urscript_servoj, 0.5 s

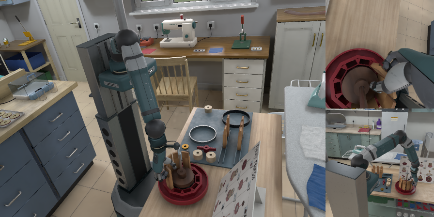R joints 34 62 86 31 74, 532 -270 916, 19 57 -80, -24 -76 -60, 21, tips 15 33 125, 22 68 90, 4 72 97. Torso joints 821. Base. Camera 1039 -834 1699, -57 63 -53, 79 59 -14
servoj([0.5872, 1.0778, 1.5077, 0.5484, 1.2955])
rq_move(198)
set_thumb([0.015, 0.033, 0.125])
set_index([0.022, 0.068, 0.090])
set_middle([0.004, 0.072, 0.097])
set_torso([0.821])
set_base([0.000, 0.000, 0.0000])

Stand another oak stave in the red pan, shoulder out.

servoj([0.5908, 0.9657, 1.5529, 0.6226, 1.3010])
rq_move(207)
set_thumb([0.015, 0.037, 0.124])
set_index([0.022, 0.067, 0.091])
set_base([0.000, 0.000, -0.0004])
